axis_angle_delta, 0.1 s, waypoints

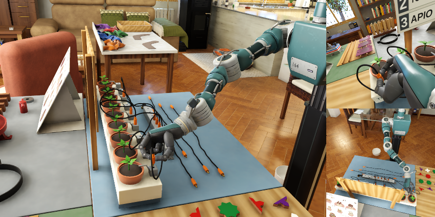R 780 198 925, 45 66 -60, 84 -55 3, 1, tips 18 35 107, 19 57 108, 6 45 63, -10 43 55, -22 42 50. Base. Camera 998 841 1414, -32 -85 -42, -94 33 5

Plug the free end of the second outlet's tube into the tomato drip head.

position: 0.0 0.0 -0.1; gripper: 0.0; thumb: 0.1 1.0 -0.6; index: 0.2 -1.0 -0.5; middle: 0.0 0.0 0.0; ring: -0.1 -0.1 0.1; little: 0.0 0.0 0.0
base: 0.0 0.0 0.0
